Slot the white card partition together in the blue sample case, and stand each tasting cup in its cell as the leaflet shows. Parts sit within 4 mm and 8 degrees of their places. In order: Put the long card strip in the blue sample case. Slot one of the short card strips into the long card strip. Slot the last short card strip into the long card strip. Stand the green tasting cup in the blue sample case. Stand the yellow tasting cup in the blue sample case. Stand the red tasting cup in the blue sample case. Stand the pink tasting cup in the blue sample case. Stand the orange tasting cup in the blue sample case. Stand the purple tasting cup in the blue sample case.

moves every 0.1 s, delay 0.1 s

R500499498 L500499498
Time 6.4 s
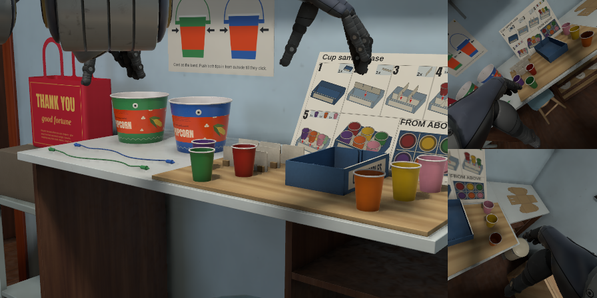C511 R537511496493599508600508494096t515488623i521606624m504606625r487607622l472604602e454495460 L448519530509600499432505427096t515512623i521394624m504394625r487393622l472396602e362514525

B504501501
B514505505
B527511509
B539515512
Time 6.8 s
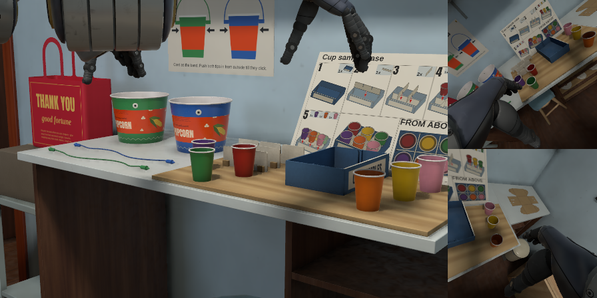C511 R538510499493599509600508495096t515488623i521606624m504606625r487607622l472604602e455495463 L448518532509600499433505426096t515512623i521394624m504394625r487393622l472396602e363514527

B546517514
B547518515
B543517514
B535514511
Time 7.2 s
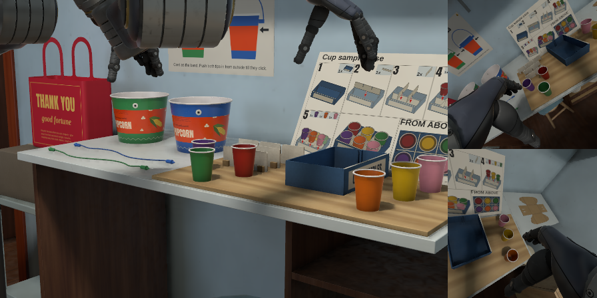C511 R546512525492599507600508499096t515488623i521606624m504606625r487607622l472604602e463495481 L455519554509600498436504423096t515512623i521394624m504394625r487393622l472396602e369514542

B524509508
B510504504
hold
hold
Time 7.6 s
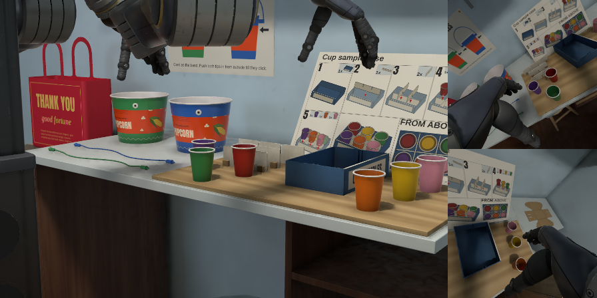C511 R549511535492599507600508501096t515488623i521606624m504606625r487607622l472604602e467495492 L457519562509600499437505422096t515512623i521394624m504394625r487393622l472396602e372514550

hold
hold
R502502503
hold
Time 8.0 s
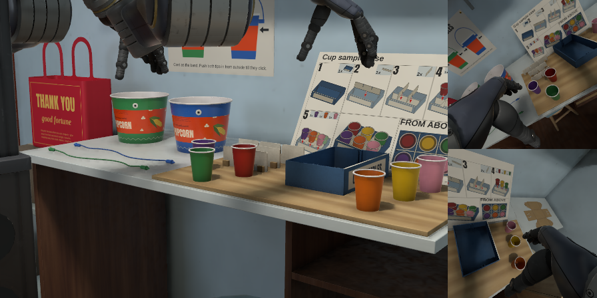C511 R548511534492599508600508501096t515488623i521606624m504606625r487607622l472604602e467495492 L456519561509600499437505422096t515512623i521394624m504394625r487393622l472396602e372514550

hold
hold
hold
R500500499 Li501500500r500507501l500501500
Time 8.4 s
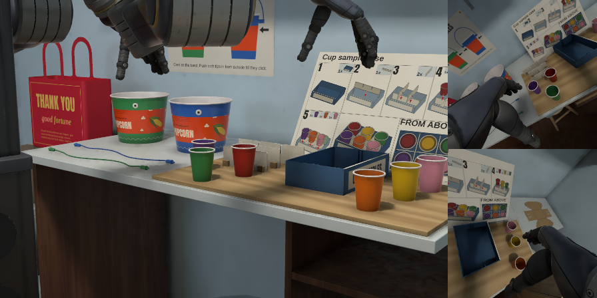C511 R548511534492599508600508501096t515488623i521606624m504606625r487607622l472604602e467495492 L456519561509600499437505422096t515512623i521394624m504394625r487393622l472396602e372514550

Li502500500m501500500r500533498l501518507
Lm502500500r501561474l505549500
Li502500500r502554453l507562474
L500499498r500530451l505543454
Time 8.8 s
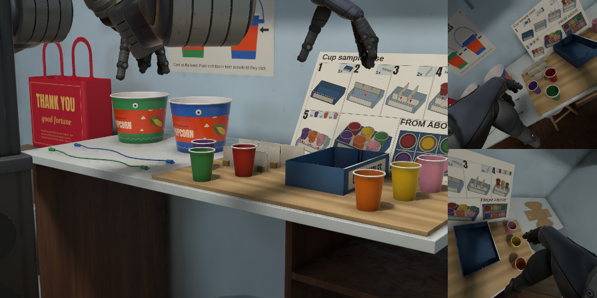C511 R548511534492599508600508501096t515488623i521606624m504606625r487607622l472604602e468495492 L457519561509600499437505422096t515512623i523395624m505394625r490444608l475432608e372514550

R500499498 Lr501507473l501515460
Lr501501489l500499482
Lr501500495l500500495
L504502502t500493501i500510501m500507500l501500497
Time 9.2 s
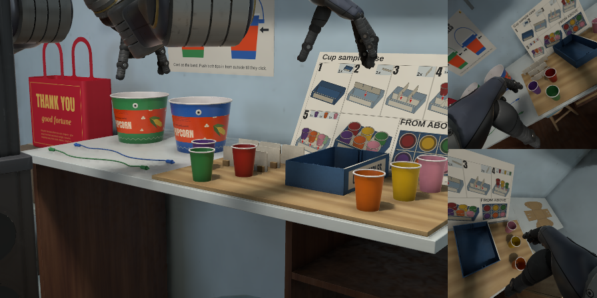C511 R548511534492599508600508501096t515488623i521606624m504606625r487607622l472604602e468495492 L457519561509600499437505422096t515512623i524395624m506394625r490460568l478461562e372514550

L513506509501500502500t500488501i500515501m500512500
L524510517502500503500t500488501i500513500m500512500
L534515524503500504500t500487500i500511500m500512500
L539518528503500504500t500488500i500512500m500512500e530492524
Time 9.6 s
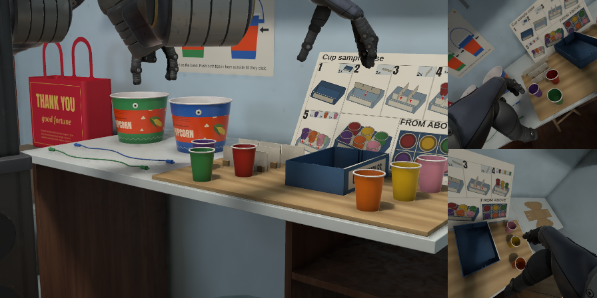C511 R548511534492599508600508501096t515488623i521606624m504606625r487607622l472604602e468495492 L464522567506600500437504422077t515500624i524410625m506406625r490460566l479461560e376513555

L540518529503500504500t500487500i500512500m500512500
L539518530504500505500t500488500i500512500m500512500
L540518530504500505500t500489500i500512500m500512500
L540518529504500504500t500490500i500505500m500512500e536495516
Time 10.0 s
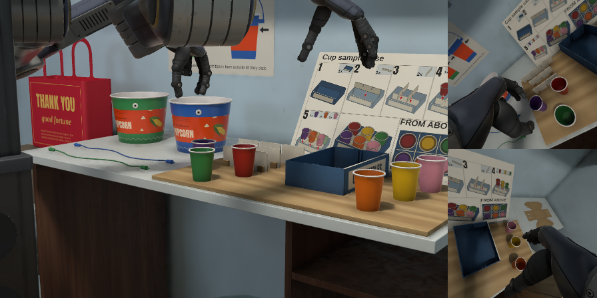C511 R548511534492599508600508501096t515488623i521606624m504606625r487607622l472604602e467495492 L483532582497600505437502423043t515483624i524427626m506423625r490460566l479461560e395510567

L540518529504500504500t500492500i500505500m500505500e536493514
L540518530504500504500t500497500m500504500e538497511
L540519530504500504500t500497500e540499508
L539521529504500504500t500496499i500503499m500504499e540498506
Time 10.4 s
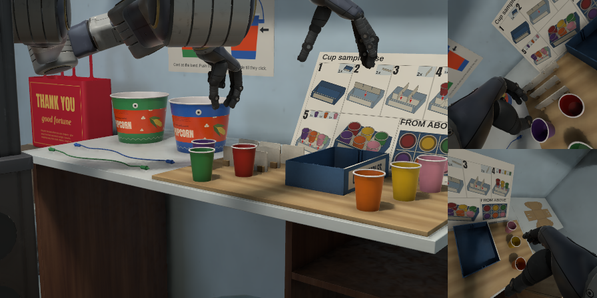C511 R548511534492599508600508501096t515488623i521606624m504606625r487607622l472604602e467495492 L499539594491599509436501423031t515476624i524431626m506430625r490460566l479461560e408508571

L538522529504500504500t500498500i499500500m500501500e541500503
L538524528504500504500i500499500e542501500
L537526527504500504500e543502497
L532524523503500503500e540502495
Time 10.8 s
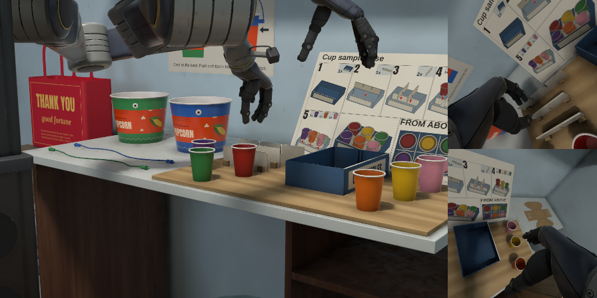C511 R548511534492599508600508501096t515488623i521606624m504606625r487607622l472604602e467495492 L517552609482597514436500423028t515474624i524432625m506432625r490460566l479461560e431507572

L524518517503500502500e533501495
L515511511502500501500
L506504504
hold
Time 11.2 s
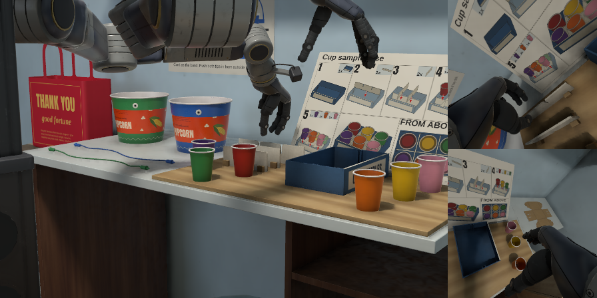C511 R548511534492599508600508501096t515488623i521606624m504606625r487607622l472604602e467495492 L525557614480597516436499423028t515474624i524431625m506432625r490460566l479461560e440507570

L499499499
hold
L500502499t500495500i500505500m500505500
L500507498501500500500
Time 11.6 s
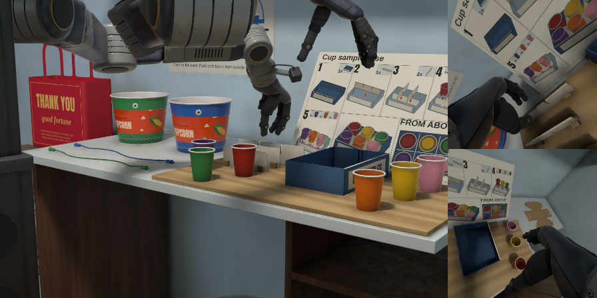C511 R548511534492599508600508501096t515488623i521606624m504606625r487607622l472604602e467495492 L525557614480597516436500423028t515474624i524431625m506432625r490460566l479461560e440508570

L500513498t500495500i500505500m500505500
L500517498t500496500i500505500m500505500
L500518498t500496500i500505500m500505500
L500514498t500496500i500505500m501505500
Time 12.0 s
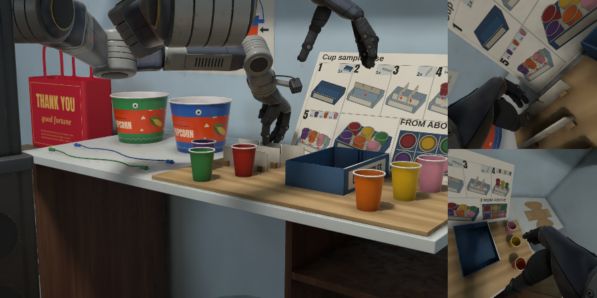C511 R548511534492599508600508501096t515488623i521606624m504606625r487607622l472604602e467495492 L525565614480597517436500423013t515467624i524439625m506440626r490460566l479461560e440512569

L500508498t500496500i500505500m501505500
Lt500495500i500505500m500505500
Lt500495500i500506500m500506500
L499499499t500495500i500506500m500505500
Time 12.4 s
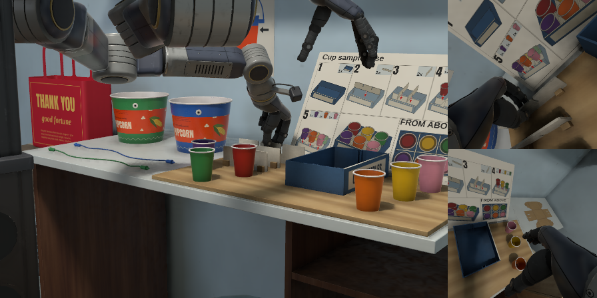C511 R548511534492599508600508501096t515488623i521606624m504606625r487607622l472604602e467495492 L525567614480597517436500423002t515462625i524445626m506446626r490460566l479461560e440513569

Lt500498500i500503500m500501500
Lt500495498i499502499m499502498l500500499
Lt501490496i498503498m499504497r500500497l500500497
hold
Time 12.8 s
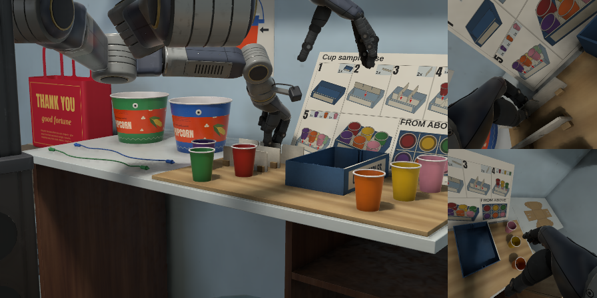C511 R548511534492599508600508501096t515488623i521606624m504606625r487607622l472604602e467495492 L525567614480597517436500423000t515461624i524447626m506447625r490460565l479461558e440513569

Lt501490497i499505498m500505498r500500497l501500497
Lr500500497l501499498
Ll501499498
L500497497t501491497r500500497l500500498
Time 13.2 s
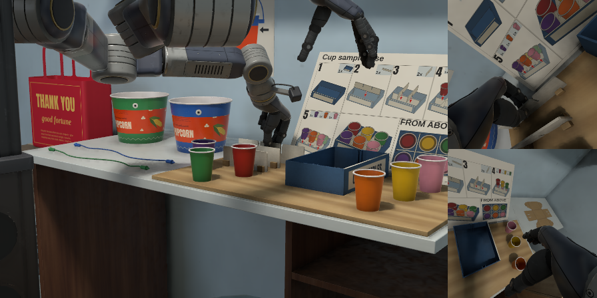C511 R548511534492599508600508501096t515488623i521606624m504606625r487607622l472604602e467495492 L524567614480597517436500423000t515461624i524447625m506447626r491460561l479460555e440513569

hold
Lr499500497l500500498
hold
hold
L499498498r500499499l500499498
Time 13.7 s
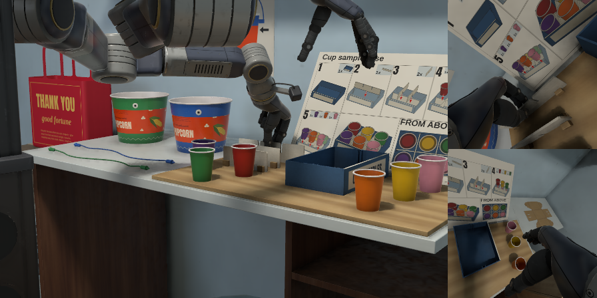C511 R548511534492599508600508501096t515488623i521606624m504606625r487607622l472604602e467495492 L525567614480597517436500423000t515461624i524447625m506447626r490460558l479460553e440513569

L499496497
L499486497
L500475497r500499499l500499499e502486504
L502472493500504500500
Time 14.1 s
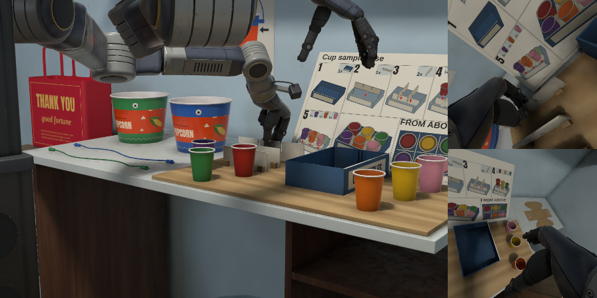C511 R548511534492599508600508501096t515488623i521606624m504606625r487607622l472604602e467495492 L524563613480597517436500423000t515461624i524447625m506447626r490459557l478459551e440510570

L506474488500510500500
L509479484500515500500r500498499
L511482481500518499500
L511485480500518499500
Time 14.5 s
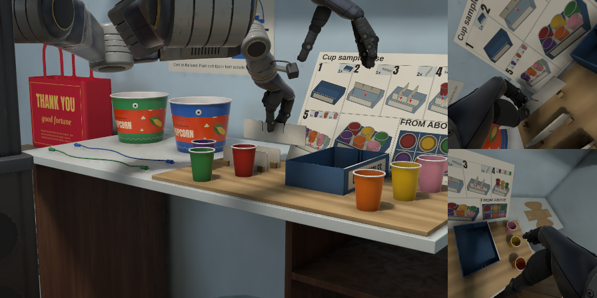C511 R548511534492599508600508501096t515488623i521606624m504606625r487607622l472604602e467495492 L527554609483597520426501432000t515461624i524447625m506447625r490458556l478458551e438507571

L512485480500518499500
L512486479500519500500
L512487478500519499500e499496501
L512489478500518499500e500496501
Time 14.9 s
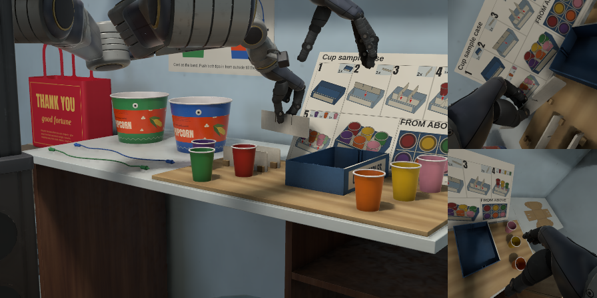C511 R548511534492599508600508501096t515488623i521606624m504606625r487607622l472604602e467495492 L532548601490597524410501456000t515461624i524447625m506447625r490457556l478458550e436506572

L512492478500518499500e502499500
L513495478500519499500e504501499
L514496477500519499500
L513498477500518499500
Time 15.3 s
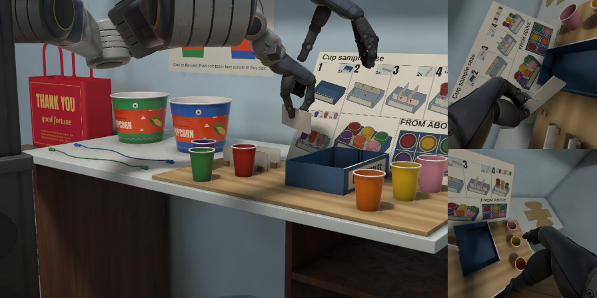C511 R548511534492599508600508501096t515488623i521606624m504606625r487607622l472604602e467495492 L538544592498597526402503483000t515461624i524447625m506447625r490457556l478458550e436505572

L513500477500518499500
L514502477500519499500
L514503477500519499500
L513504477500519499500
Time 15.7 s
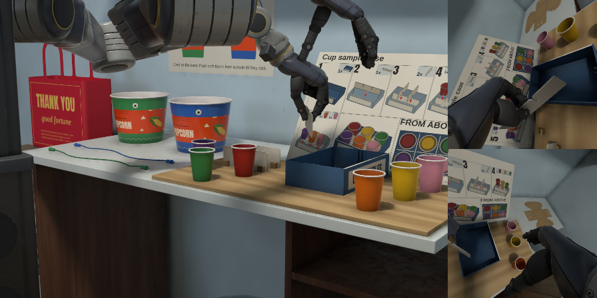C511 R548511534492599508600508501096t515488623i521606624m504606625r487607622l472604602e467495492 L545545581508597525401504515000t515461624i524447625m506447625r490457556l478458550e440508570

L513505478500518500500
L513507477500518500500
L513508477500519499500e515505494
L512508478500519499500e515505493
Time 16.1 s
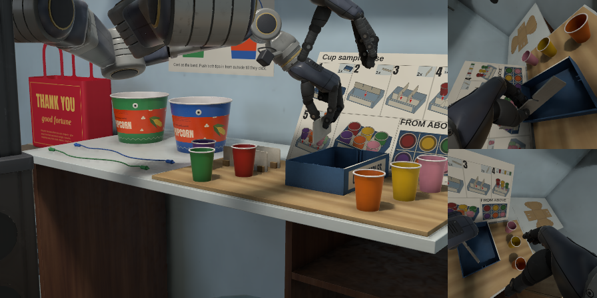C511 R548511534492599508600508501096t515488623i521606624m504606625r487607622l472604602e467495492 L551548571515597521409505542000t515461624i524447625m506447625r490457556l478458550e446511568

L512507480500517499500e517504492
L510506484500513499500
L506504489501509499500
L502502493500505500500
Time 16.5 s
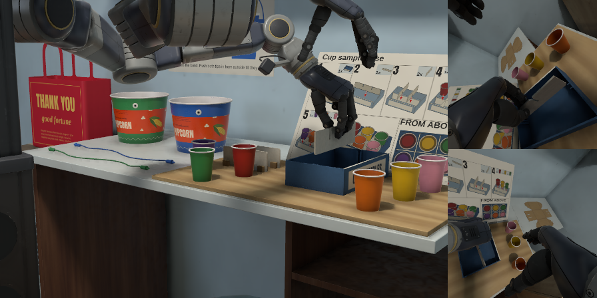C511 R548511534492599508600508501096t515488623i521606624m504606625r487607622l472604602e467495492 L556551564521596518421506561000t515461624i524447625m506447625r490457556l478458550e451512565

hold
L500499499
hold
L500499499501500500500
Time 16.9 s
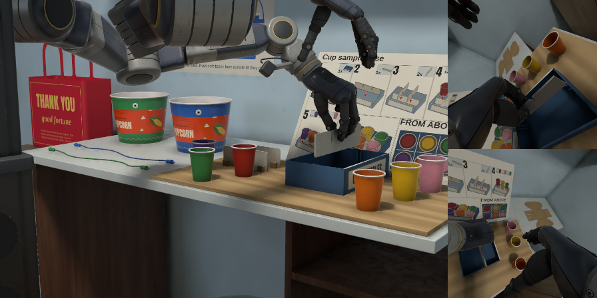C511 R548511534492599508600508501096t515488623i521606624m504606625r487607622l472604602e467495492 L557551563521596517423506563000t515461624i524447625m506447625r490457556l478458550e452513565

L500501499
L501503500502501500500
L501505500502501500500
L500505499
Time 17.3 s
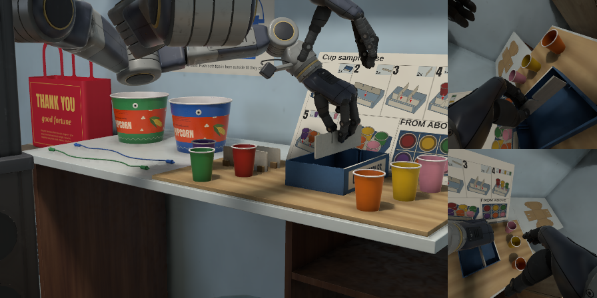C511 R548511534492599508600508501096t515488623i521606624m504606625r487607622l472604602e467495492 L557553564521596518424505564000t515461624i524447625m506447625r490457556l478458550e453513564

L499505499
L499505499
L500505499
L500505498
